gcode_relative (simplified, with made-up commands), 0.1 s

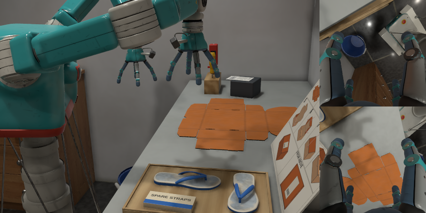R 512 -163 232, 0 0 -100, 0 100 0, 126, tips 0 -73 123, 72 0 123, 0 72 123, -72 0 123. L 360 214 149, 0 0 -100, 0 -100 0, 126, tips 0 73 123, 73 0 123, 0 -73 123, -73 0 123. Base. Camera 310 -1129 447, 10 95 -30, 99 -12 -4

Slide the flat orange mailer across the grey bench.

T1 G91 G1 X0.6 Y14.5 Z-15.8 A2.6 B-1.2 C4.0 S126.1
T1 M100 (thumb) 0.0 4.0 0.0
T1 M100 (index) -4.0 0.0 0.0
T1 M100 (middle) 0.0 -4.0 0.0
T1 M100 (ring) 4.0 0.0 0.0
T2 G91 G1 X11.6 Y2.9 Z-1.8 A-0.5 B-0.9 C-10.0 S126.1
T2 M100 (thumb) 0.0 -4.0 0.0
T2 M100 (index) -4.0 0.0 0.0
T2 M100 (middle) 0.0 4.0 0.0
T2 M100 (ring) 4.0 0.0 0.0
M100 (base) -2.8 -0.1 0.1
